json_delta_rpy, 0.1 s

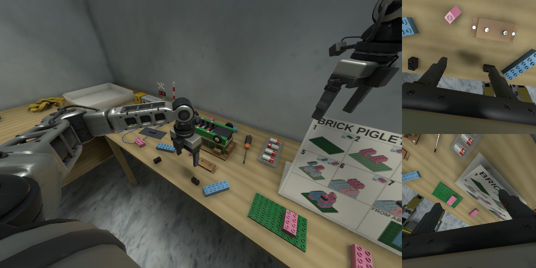R 565 -120 310, 0 0 -100, 73 -68 0, 110. L 411 262 81, 0 0 -100, -20 -98 0, 82. Base. Head 28 38. Camera 116 41 479, 70 38 -61, 47 -88 0

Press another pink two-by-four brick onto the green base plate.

{"left": {"position": {"x": 1.5, "y": 23.3, "z": -0.1}, "rotation": {"roll": 0.0, "pitch": 0.0, "yaw": -0.3}}}
